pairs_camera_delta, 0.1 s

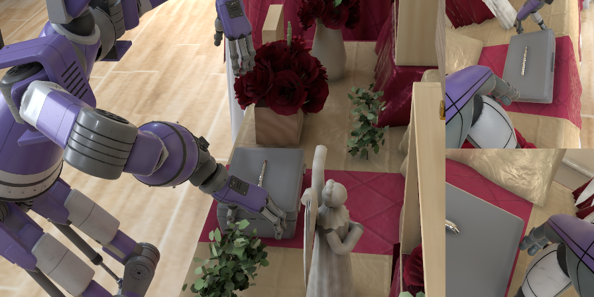R 66 156 1424, 16 76 63, 96 3 -28, 92, tips 19 -7 125, 21 100 126, 4 101 125, -12 102 122. L 13 -217 1620, -6 69 72, -43 -67 61, 96, tips 15 12 123, 21 -105 124, 4 -106 125, -13 -106 122. Camera 928, -7 -85 -52

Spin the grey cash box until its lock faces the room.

R: position x=-2 y=-8 z=-18 rotation rx=-1.1 ry=+1.7 rz=+0.8 grip=+1 thumb thumb_x=+1 thumb_y=-1 thumb_z=+0 index index_x=+0 index_y=+1 index_z=+0 middle middle_x=+0 middle_y=+0 middle_z=+0 ring ring_x=+0 ring_y=+0 ring_z=+0 | L: position x=+0 y=+0 z=+0 thumb thumb_x=+0 thumb_y=+0 thumb_z=+0 index index_x=+0 index_y=+0 index_z=+0 middle middle_x=+0 middle_y=+0 middle_z=+0
